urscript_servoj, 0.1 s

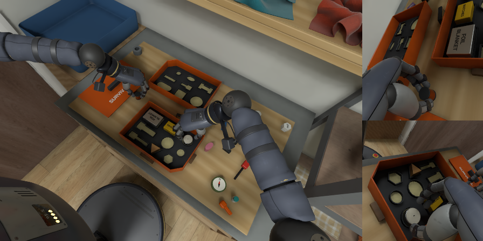R joints 75 39 -85 88 116 -76 -77, 481 -117 61, -2 0 -100, -50 87 1, 37, tips 15 21 124, 24 73 126, 6 72 125, -10 42 60, -22 40 55. L joints 71 54 -87 107 71 -45 7, 525 156 36, 0 0 -100, -66 75 0, 18, tips 15 -29 125, 24 -62 125, 6 -61 125, -10 -41 66, -21 -39 59. Torso joints 648. Base. Camera 254 -207 642, 40 22 -89, 56 -83 4
servoj([1.3162, 0.6841, -1.4789, 1.5306, 2.0212, -1.3284, -1.3447]) # right
rq_move(156) # right
set_thumb([0.015, 0.021, 0.124]) # right
set_index([0.024, 0.073, 0.126]) # right
set_middle([0.006, 0.072, 0.125]) # right
set_ring([-0.010, 0.042, 0.060]) # right
set_little([-0.022, 0.040, 0.055]) # right
servoj([1.2419, 0.9362, -1.5176, 1.8620, 1.2437, -0.7835, 0.1237]) # left
rq_move(208) # left
set_thumb([0.015, -0.029, 0.125]) # left
set_index([0.024, -0.062, 0.125]) # left
set_middle([0.006, -0.061, 0.125]) # left
set_ring([-0.010, -0.041, 0.066]) # left
set_little([-0.021, -0.039, 0.059]) # left
set_torso([0.648])
set_base([0.000, 0.000, 0.0000])

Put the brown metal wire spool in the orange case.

servoj([1.3748, 0.7119, -1.4775, 1.5481, 2.0573, -1.3357, -1.2887]) # right
set_thumb([0.016, 0.021, 0.124]) # right
set_middle([0.006, 0.073, 0.125]) # right
set_ring([-0.010, 0.042, 0.061]) # right
set_little([-0.021, 0.040, 0.056]) # right
servoj([1.2417, 0.9351, -1.5180, 1.8610, 1.2431, -0.7837, 0.1242]) # left
rq_move(250) # left
set_thumb([0.016, -0.036, 0.123]) # left
set_index([0.023, -0.059, 0.125]) # left
set_ring([-0.010, -0.041, 0.063]) # left
set_little([-0.021, -0.039, 0.057]) # left
set_base([0.000, 0.000, -0.0002])
